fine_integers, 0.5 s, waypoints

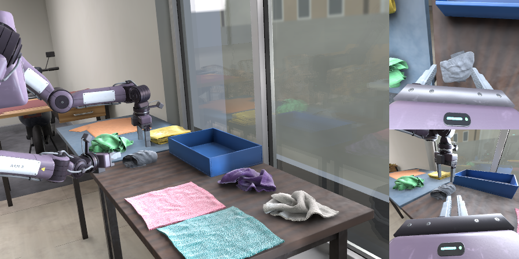R 401 24 117, 82 55 -14, 57 -82 7, 13. L 582 206 97, 0 11 -99, -4 -99 -11, 86. Base. Camera 46 -1353 544, 44 87 -25, 88 -47 -8
40108,2396,11665,-20258,-7003,-18031,1281,58186,20599,9697,-30292,610,0,8559,0,0,0

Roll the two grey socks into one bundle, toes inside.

40077,2397,11680,-20261,-7010,-18030,1281,59470,19421,6659,-31441,-304,-39,10059,2,-5,-2
